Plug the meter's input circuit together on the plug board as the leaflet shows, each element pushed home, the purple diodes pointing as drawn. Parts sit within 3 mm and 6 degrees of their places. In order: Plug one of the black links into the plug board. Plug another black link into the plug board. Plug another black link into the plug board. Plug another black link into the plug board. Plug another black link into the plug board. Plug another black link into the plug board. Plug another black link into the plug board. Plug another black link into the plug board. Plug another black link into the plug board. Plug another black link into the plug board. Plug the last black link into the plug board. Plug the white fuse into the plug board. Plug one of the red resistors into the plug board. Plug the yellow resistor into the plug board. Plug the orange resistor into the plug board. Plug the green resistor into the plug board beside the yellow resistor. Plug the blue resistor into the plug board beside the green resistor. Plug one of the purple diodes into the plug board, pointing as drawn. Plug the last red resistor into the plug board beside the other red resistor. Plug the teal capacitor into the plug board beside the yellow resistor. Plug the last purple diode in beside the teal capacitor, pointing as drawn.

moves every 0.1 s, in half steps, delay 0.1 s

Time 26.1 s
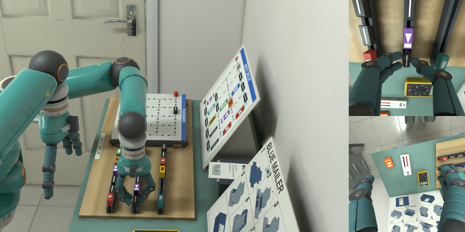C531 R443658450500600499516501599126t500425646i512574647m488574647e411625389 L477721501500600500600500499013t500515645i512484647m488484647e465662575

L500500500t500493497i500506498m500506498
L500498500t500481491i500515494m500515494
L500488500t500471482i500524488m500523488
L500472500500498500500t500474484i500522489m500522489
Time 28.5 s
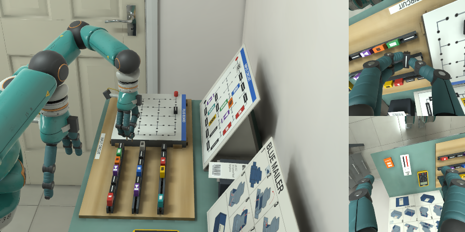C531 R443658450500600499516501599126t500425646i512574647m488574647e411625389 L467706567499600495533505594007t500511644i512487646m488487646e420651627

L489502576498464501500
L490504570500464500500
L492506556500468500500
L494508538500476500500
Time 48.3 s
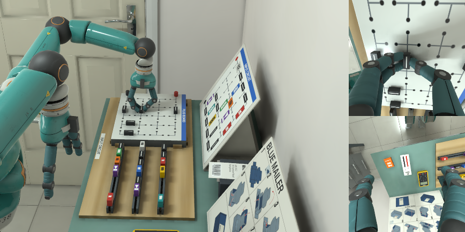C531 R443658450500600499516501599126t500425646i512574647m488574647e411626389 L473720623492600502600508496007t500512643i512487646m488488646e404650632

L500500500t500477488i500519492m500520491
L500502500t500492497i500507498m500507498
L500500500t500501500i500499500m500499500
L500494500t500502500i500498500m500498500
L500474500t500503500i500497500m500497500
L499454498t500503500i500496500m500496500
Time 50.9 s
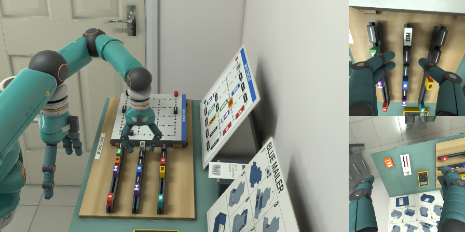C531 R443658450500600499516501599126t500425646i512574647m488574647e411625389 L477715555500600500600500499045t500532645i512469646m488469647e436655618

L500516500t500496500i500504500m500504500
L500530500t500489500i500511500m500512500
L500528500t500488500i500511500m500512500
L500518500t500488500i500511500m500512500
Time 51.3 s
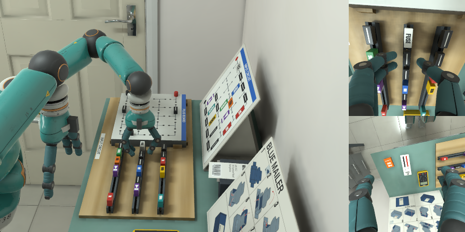C531 R443658450500600499516501599126t500425646i512574647m488574647e411626389 L477719555500600500600500499033t500525645i512475646m488476647e437656618

Lt500488500i500511500m500511500
L500502500t500497499i500502499m500503499
Lt500486494i500511496m500512495
L500498500t500501500i500504500m500501500
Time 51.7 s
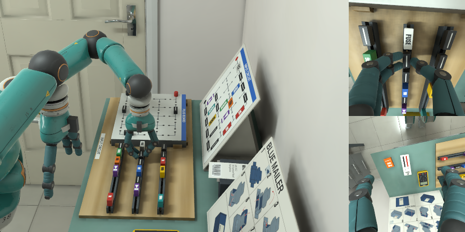C531 R443658450500600499516501599126t500425646i512574647m488574647e411626389 L477721555500600500600500499013t500515645i512485646m488486646e437657618

L500488500t500499500i500500501m500501500
L500472500t500487494i500509496m500511496
L500452500t500474485i500518491m500520490
L499440503t500470481i500523488m500525487
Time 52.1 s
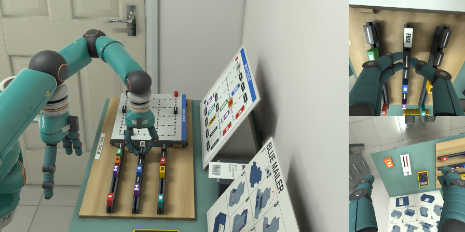C531 R443658450500600499516501599126t500425646i512574647m488574647e411626389 L477715555500600500600500499008t500512644i512487645m488487646e436655618

L496448515499500503500
L493464532t500472483i500523489
L488482557
L483494577501500502500i500523488
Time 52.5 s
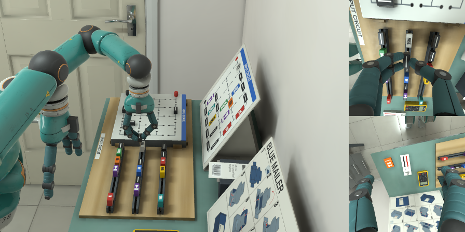C531 R443658450500600499516501599126t500425646i512574647m488574647e411626389 L476706562499600500600501499007t500512643i512487645m488487645e430652622

L480500591
L477500598502500503500
L477500598
L477500598499500503500
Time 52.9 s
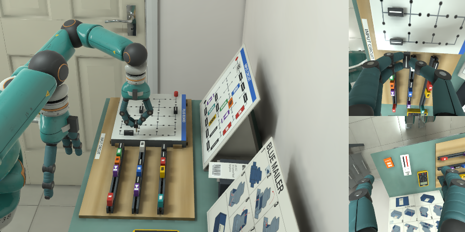C531 R443658450500600499516501599126t500425646i512574647m488574647e411626389 L471706583497600500600503499007t500512643i512487645m488487645e414651629

L477500601
L477500601501500502500
L477500598e442496511
L477500598501500502500
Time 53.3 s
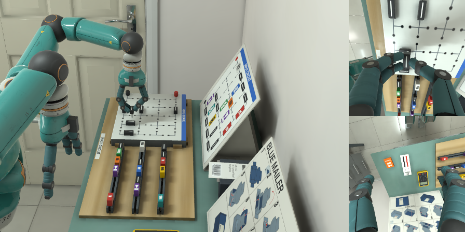C531 R443658450500600499516501599126t500425646i512574647m488574647e411625389 L465706605496600500600504499007t500512643i512487645m488487645e398649633

L478500600501500502500
L477502601502500503500
L478502595
L479504587501500502500
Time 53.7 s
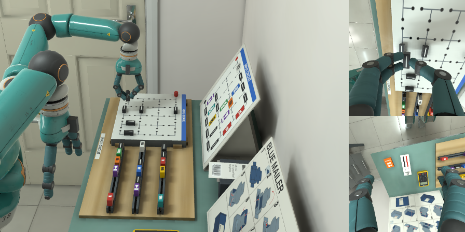C531 R443658450500600499516501599126t500425646i512574647m488574647e411625389 L460707627494600500600506499007t500512643i512487645m488487645e389647633

L484506569
L491508550501500502500
L494506526
hold
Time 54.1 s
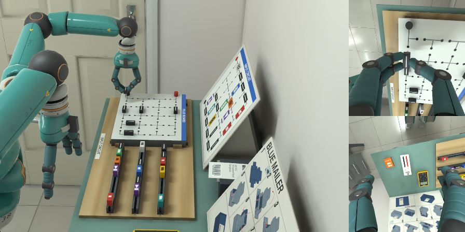C531 R443658450500600499516501599126t500425646i512574647m488574647e411625389 L458708638493600500600507499007t500512643i512487645m488487645e387647633

hold
hold
hold
L502516499501502502500t500473485i500524488m500525487e507510503
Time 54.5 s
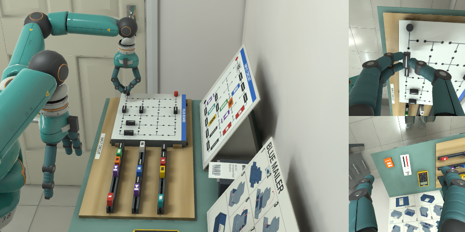C531 R443658450500600499516501599126t500425646i512574647m488574647e411625389 L458708638493600500600507499007t500512643i512487645m488487645e387647633

L503532498499504503500
L502534499
L500528500
L500526500
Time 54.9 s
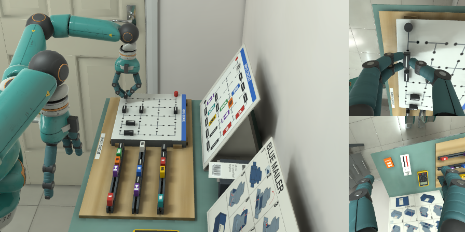C531 R443658450500600499516501599126t500425646i512574647m488574647e411625389 L458715638492600500600508497007t500512643i512487645m488487645e389648633

L500528500
L500530500
L500532500
L500530500
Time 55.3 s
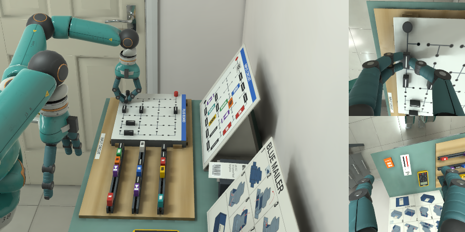C531 R443658450500600499516501599126t500425646i512574647m488574647e411625389 L458719638492600500600508497007t500512643i512487645m488487645e389648633

L500528500t500471483i500523489m500524488
L500512500
L500500500
L500498500
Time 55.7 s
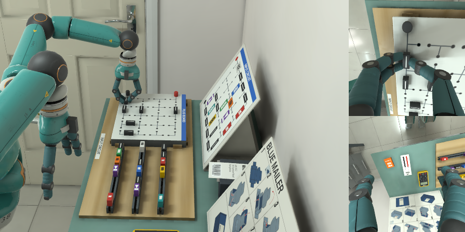C531 R443658450500600499516501599126t500425646i512574647m488574647e411625389 L458720638492600500600508497007t500511643i512487645m488487645e389648633

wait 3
Lt500478488i500518492m500519491
L500502500t500492497i500506498m500507498
L500500500t500501500i500499500m500499500
L500494500t500502500i500498500m500498500
L500474500t500503500i500497500m500497500
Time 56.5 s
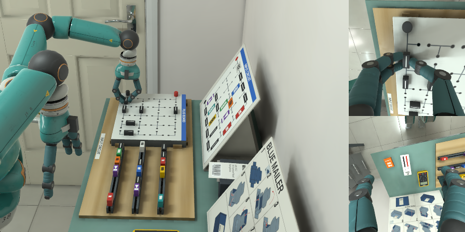C531 R443658450500600499516501599126t500425646i512574647m488574647e411625389 L458719638492600500600508497011t500513644i512485646m488485646e389648633

L499456498t500503500i500497500m500497500
L503462486t500513501i500488500m500487500
L507480468t500515501i500487500m500486500
L512494443t500513501i500489500e508506502
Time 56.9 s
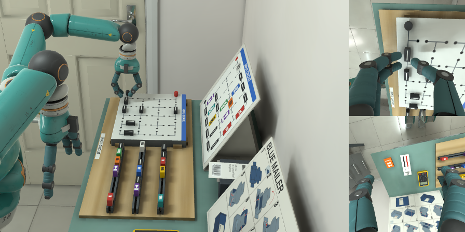C531 R443658450500600499516501599126t500425646i512574647m488574647e411625389 L458712636492600500600508497026t500521644i512478646m488478646e389647633

L516500424501500497500i500494501e514508503
L518500410
L518498403t500502500
L519500400499500498500
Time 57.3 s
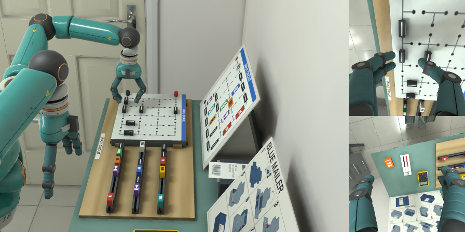C531 R443658450500600499516501599126t500425646i512574647m488574647e411625389 L462711621493600501600507497044t500531645i512470647m488470646e392648633

L520500402498498497500
L520500402
L520500402499500498500
L520502402499500498500
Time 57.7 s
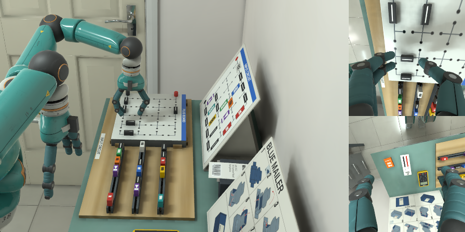C531 R443658450500600499516501599126t500425646i512574647m488574647e411625389 L466711596495600500600505498045t500532645i512469647m488470646e405649631

L520502402498500497500
L520500402
L520498402499498498500
L520500402501498497500e579506463
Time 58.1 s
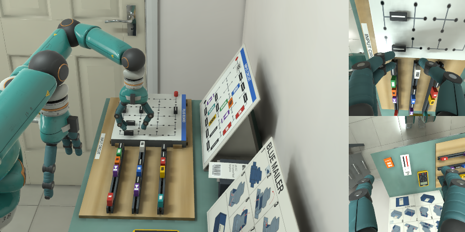C531 R443658450500600499516501599126t500425646i512574647m488574647e411625389 L471711575497600500600503498045t500532645i512469647m488470646e422652626

L520502402
L519504404498500497500
L518510413
L514516432
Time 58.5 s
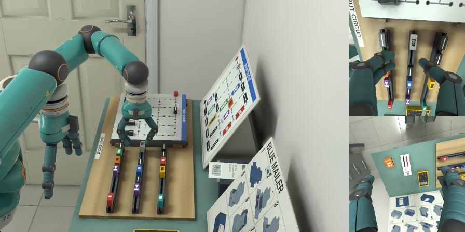C531 R443658450500600499516501599126t500425646i512574647m488574647e411625389 L475712556499600500600501499045t500532645i512469647m488470646e435653619

L509520450499500498500
L505516475
L501506494
hold
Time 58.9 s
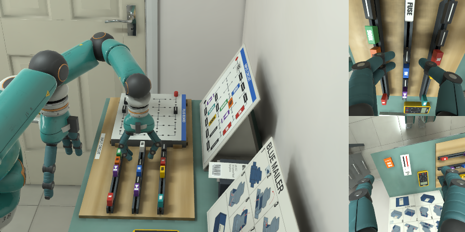C531 R443658450500600499516501599126t500425646i512574647m488574647e411625389 L477715544500600500600500499045t500532645i512469647m488470646e444656611

hold
L500514500t500497501i500504500m500503501
L500528500t500489501i500512500m500511501
L500528500t500488500i500512500m500511500
